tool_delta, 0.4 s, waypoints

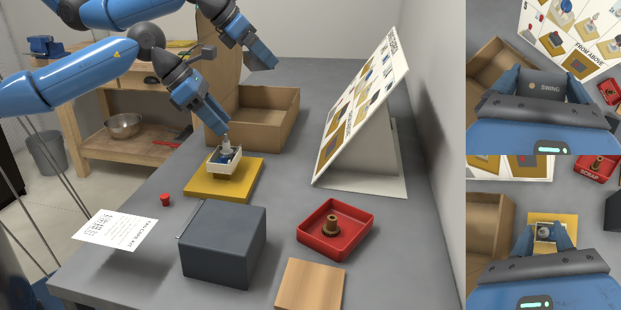R -42 310 704, 60 80 -4, -6 0 -100, 42. L 66 210 859, 66 74 13, 19 0 -98, 87. Base. Camera 447, -3 48 88, 100 6 0

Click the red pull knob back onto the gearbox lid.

R405574469489499515500 L434606511479500523490 B500500500
